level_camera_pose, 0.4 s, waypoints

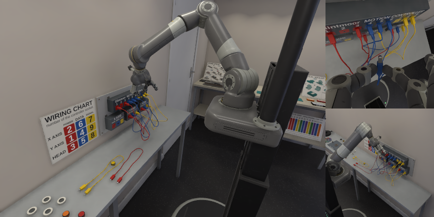R -115 356 1016, -2 88 47, 72 -31 61, 8, tips 0 -17 175, 30 100 175, 0 15 178, -30 100 175. Base. Camera 1523, 2 41 91, 100 -6 0
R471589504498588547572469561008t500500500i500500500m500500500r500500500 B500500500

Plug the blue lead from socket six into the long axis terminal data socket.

R448587485478583551548464580000t500506497m500489495
